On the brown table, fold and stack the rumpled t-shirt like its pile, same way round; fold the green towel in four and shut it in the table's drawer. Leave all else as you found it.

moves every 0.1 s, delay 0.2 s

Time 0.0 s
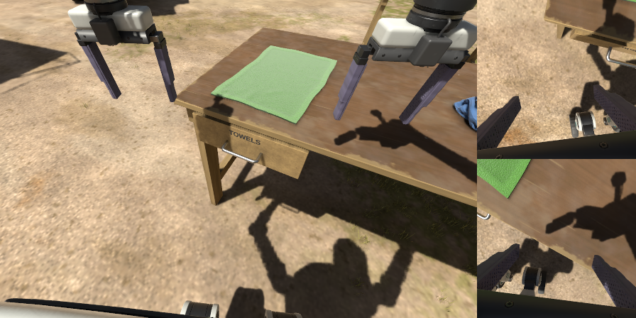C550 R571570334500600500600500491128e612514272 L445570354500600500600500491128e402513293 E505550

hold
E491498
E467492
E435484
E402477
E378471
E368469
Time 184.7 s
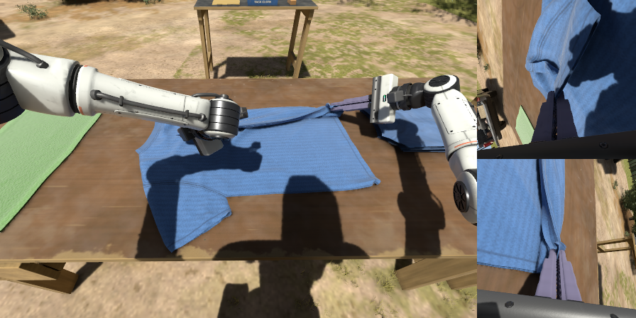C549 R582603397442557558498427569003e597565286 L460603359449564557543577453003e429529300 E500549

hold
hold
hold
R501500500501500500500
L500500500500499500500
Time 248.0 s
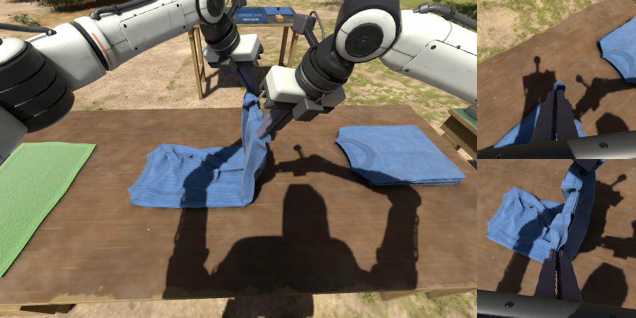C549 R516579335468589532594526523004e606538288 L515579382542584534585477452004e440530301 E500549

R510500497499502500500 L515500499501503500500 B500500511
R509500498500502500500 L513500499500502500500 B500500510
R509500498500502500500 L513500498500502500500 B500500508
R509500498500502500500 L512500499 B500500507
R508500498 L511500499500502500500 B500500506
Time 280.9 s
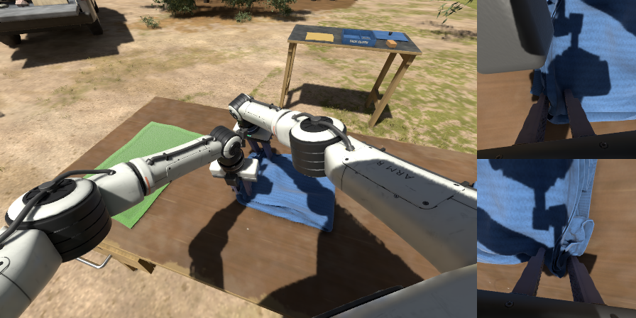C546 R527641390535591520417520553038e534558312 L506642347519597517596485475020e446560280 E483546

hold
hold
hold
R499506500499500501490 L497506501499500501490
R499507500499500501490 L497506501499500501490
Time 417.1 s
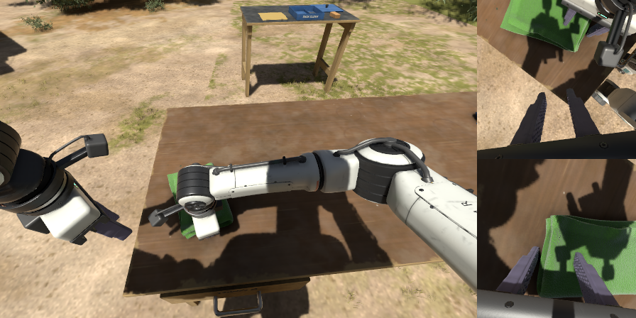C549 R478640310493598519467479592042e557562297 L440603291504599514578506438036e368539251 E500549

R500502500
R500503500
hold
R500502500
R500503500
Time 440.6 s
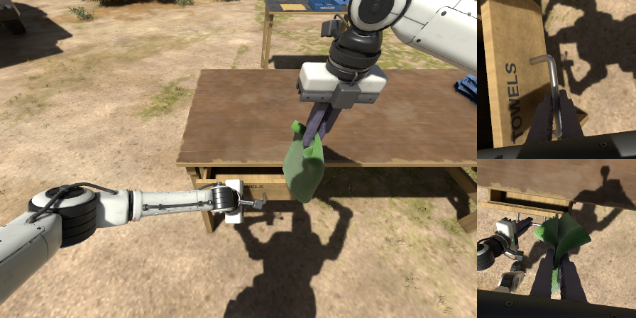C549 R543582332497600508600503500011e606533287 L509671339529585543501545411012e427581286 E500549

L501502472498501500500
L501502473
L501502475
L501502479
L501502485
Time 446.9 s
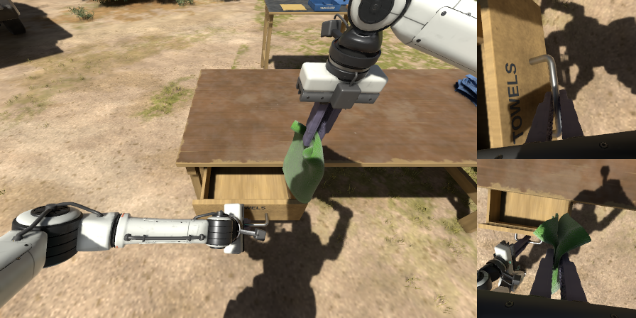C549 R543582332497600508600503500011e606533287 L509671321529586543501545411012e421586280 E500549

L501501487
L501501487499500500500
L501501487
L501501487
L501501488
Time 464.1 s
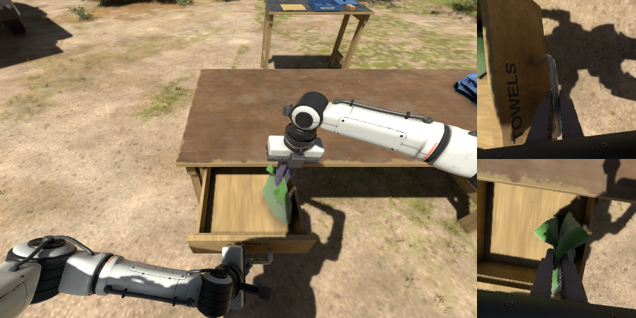C549 R530631337493600505600507501011e596556290 L509671293528586543501545411012e417595269 E500549

R480514499501500504500
R480514499501500504500
R481512500501501504500e490506503
R484510500501501503500
R488506500501500503500
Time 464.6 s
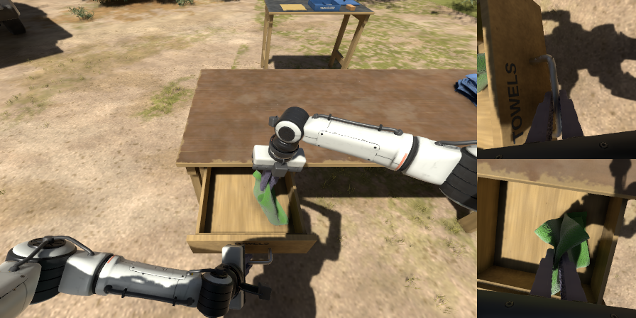C549 R520638337488599506599512501011e590561291 L509671293528586543501545411012e417595269 E500549

R494503499
hold
hold
hold
hold
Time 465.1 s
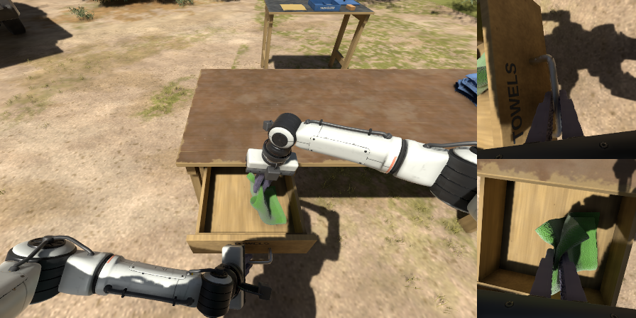C549 R517640337486599507599514502011e589562292 L509671293528586543501545411012e417595269 E500549

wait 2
R496503500500500501500
R493507500500500502500
R489510500500500502500
R486513499500500503500
R485514500500500503500
R486514500500500503500
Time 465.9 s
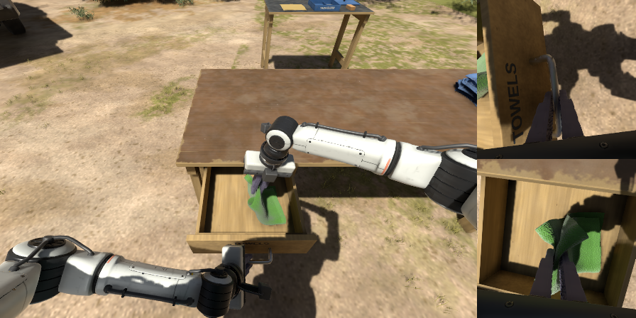C549 R513643337484599506599516502011e585565292 L509671293528586543501545411012e417595269 E500549

R486514500501500503500
R486514500501500503500
R486515500500500503500
R486515500500500503500
R486514500
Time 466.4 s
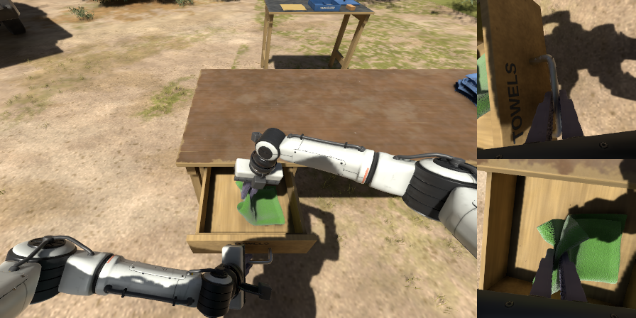C549 R506652337480598506598520502011e579570291 L509671293528586543501545411012e417595269 E500549

R486515500
R487515500501500502500
R488515500
R487515500500501503500
R487515500
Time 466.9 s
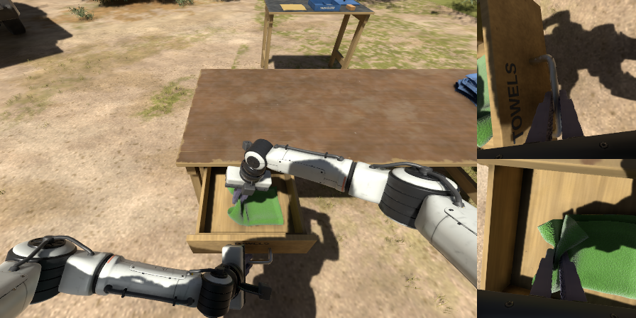C549 R498661337478597507597522503011e571574290 L509671293528586543501545411012e417595269 E500549

R490512500500500502500
R493508500e492501500
hold
hold
hold
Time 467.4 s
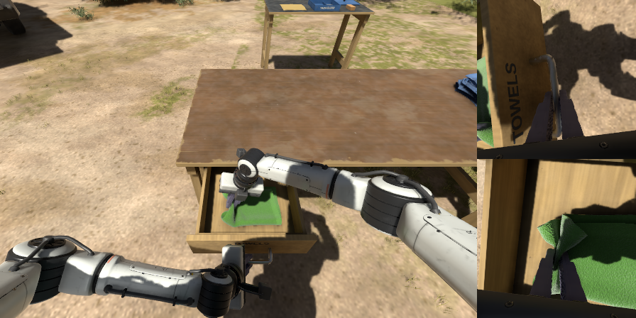C549 R493667337476597506597524502011e566577290 L509671293528586543501545411012e418595269 E500549

R500500500
hold
R499500500500500500535
hold
hold
hold
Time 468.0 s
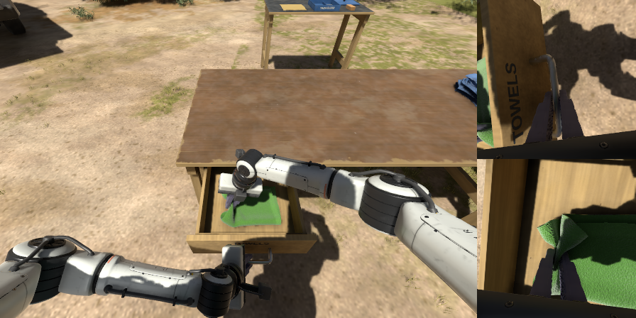C549 R493667337477597506597523502011e565577290 L509671293528586543501545411012e418595269 E500549

hold
hold
hold
hold
hold
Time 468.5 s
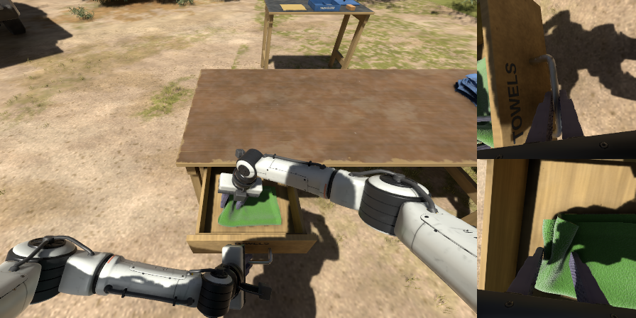C549 R493667338476597506597524502046e565577290 L509671293528586543501545411012e418595269 E500549

hold
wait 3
R493497499
R486492499
R482482500501500502500
R483473500501500503500
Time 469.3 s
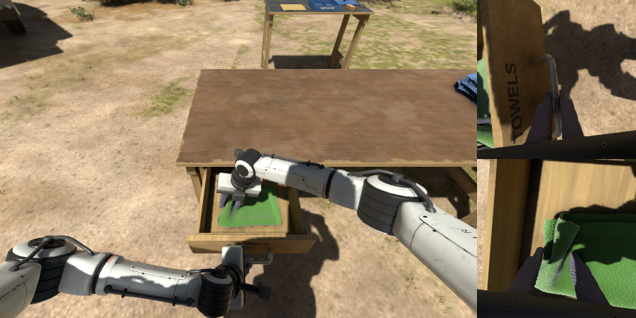C549 R489665337476597506597524502046e563576290 L509671293528586543501545411012e418595269 E500549

R491468500
R500466499501500500500
R507465498
R511466497501500499500e520482506
R514468496501500498500
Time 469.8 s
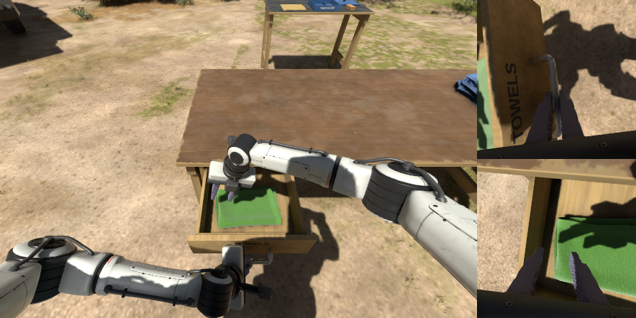C549 R487649337474596508596526503046e568570293 L509671293528586543501545411012e418595269 E500549

R517470495501500498500
R519471495501500498500
R521472494501500498500
R523474493501500498500
R525476493502500497500
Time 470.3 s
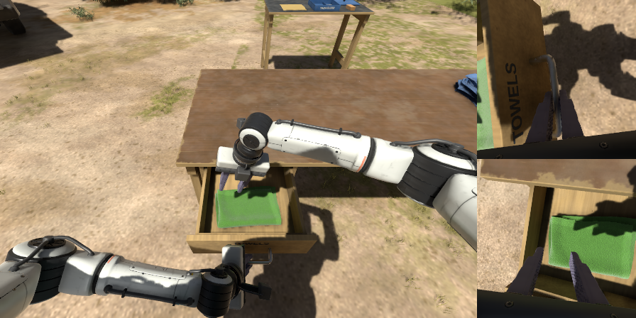C549 R498630334477597512597522503046e580562294 L509671293528586543501545411012e417595269 E500549

R526478492
R526478492501500498500e523484496
R527480491501501497500
R529481490
R530482490501500498500
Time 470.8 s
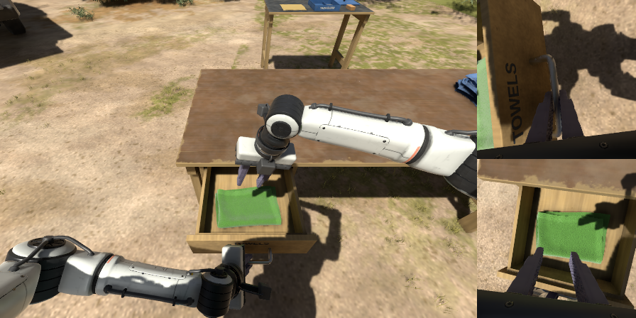C549 R513618330482597515598518503046e594554292 L509671293528586543501545411012e417595269 E500549

R530484490501500498500
R530486490501500497500
R531487490
R532488489500500498500
R533489489501500498500
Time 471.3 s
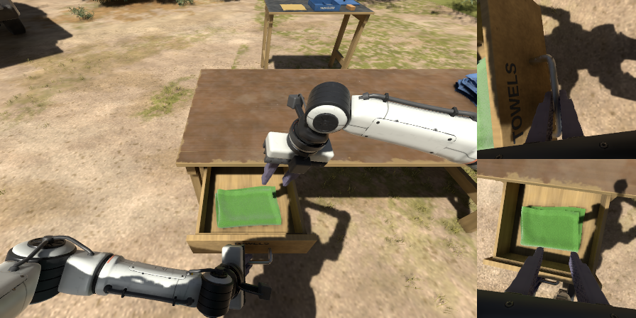C549 R528611325485597517599515503046e608549284 L509671293528586543501545411012e417595269 E500549

R532491489501501498500
R532492489501501498500
R533494489501500498500e524490475
R534495489500500498500
R534496488500500498500
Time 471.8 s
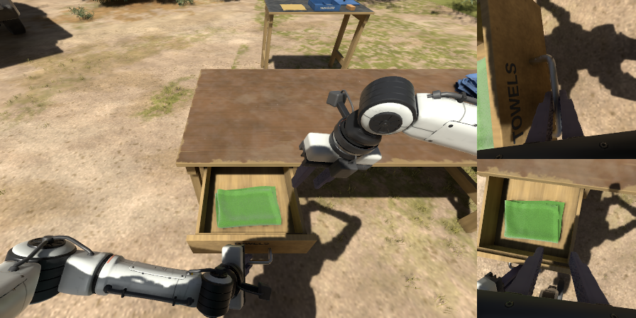C549 R549605318489597520599511503046e622545272 L509671293529586543501545411012e417595269 E500549

R532497489501500498500
R526499491
R519499494
R510500496500500499500
hold
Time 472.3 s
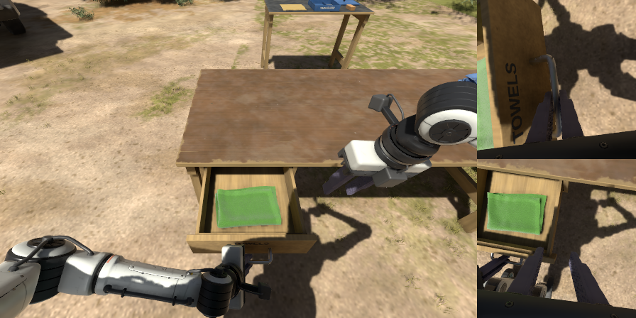C549 R562604314490597521600509503046e631542258 L509671293529586543501545411012e417595269 E500549

hold
hold
R500499500 L501500496
L501500501
L501500508
L501500517
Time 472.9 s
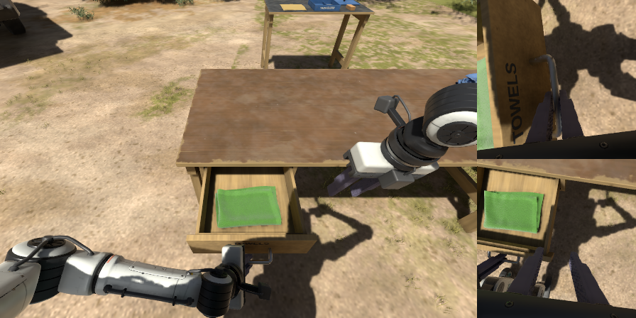C549 R563604314491597521600508503046e631542257 L509671293529586543501544410012e417594270 E500549

L501500527
L501500531
L501500530
L501500529
L501500528
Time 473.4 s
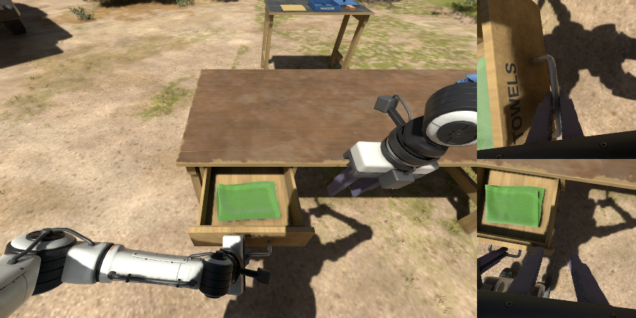C549 R563604314491597521600508503046e631542258 L509671301529587541501543410012e418592274 E500549

L501500529
L501500529
L501501529
L501501529
L501501528
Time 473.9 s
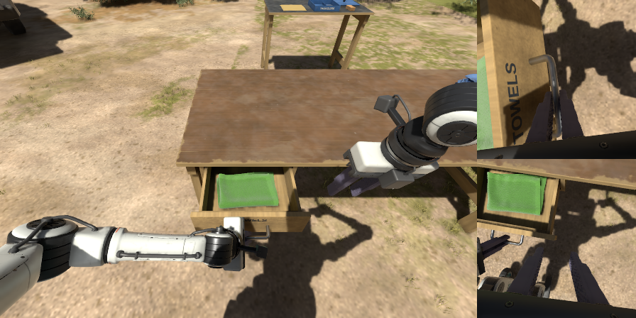C549 R563604314491597521600508503046e631542258 L509671314529587541501543410012e420589277 E500549

L501501528
L501501528
L501501528
L501501528
L501501528
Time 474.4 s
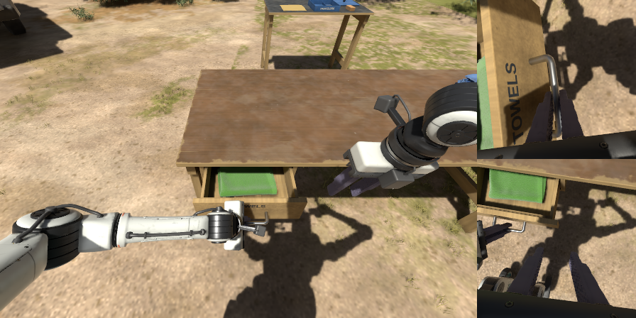C549 R563604314491597521600508503046e631542258 L509671326529586541501543410012e422586281 E500549

L501501528
L501501528
L501502527
L501502528
L501502527
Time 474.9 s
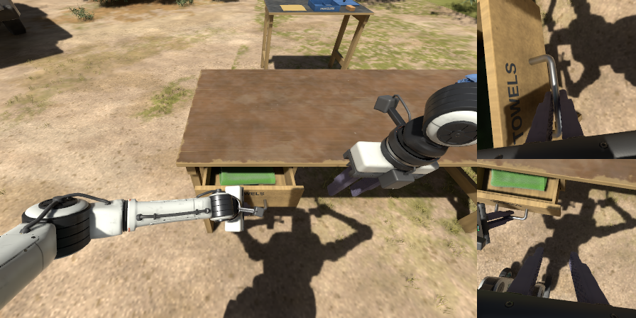C549 R563604314491597521600508503046e631542258 L509671339529586541501543410012e427583285 E500549

L501502524
L501502520
R500501501 L501502514
hold
L501502505
